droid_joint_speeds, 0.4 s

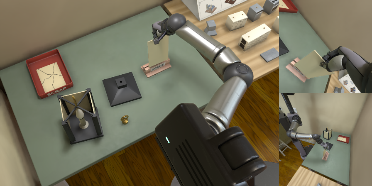R joints 100 119 82 83 -106 -55 18, 253 -679 1007, 0 0 -100, 64 -77 0, 0, tips 12 35 104, 19 45 105, 4 44 105, -8 34 53. Torso joints 836. Base. Camera 155 174 2002, 11 -50 -86, -98 -19 -1

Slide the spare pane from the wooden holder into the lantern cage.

[-0.01, 0.09, 0.34, 0.71, -0.27, -0.51, 0.68, 1.00, 0.000, 0.000, 0.000, 0.000, 0.000, 0.000, 0.000, 0.000, 0.000, 0.000, 0.000, -0.004, 0.001, 0.000, 0.000, 0.000]
